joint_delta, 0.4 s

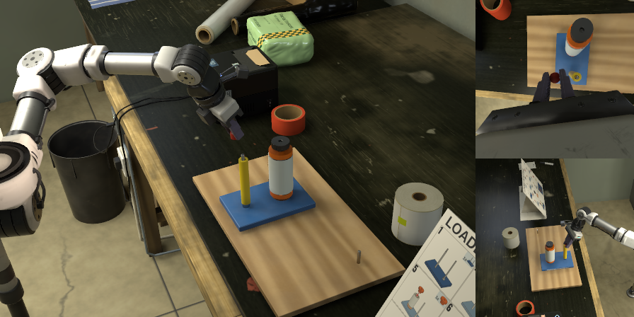R joints -89 105 76 114 92 84 -59, 692 254 223, 36 22 -90, 51 -86 -1, 19. Torso joints 612. Camera 605 -952 995, 6 82 -57, 99 -11 -6

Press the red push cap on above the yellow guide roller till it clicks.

R500502497501497502498481
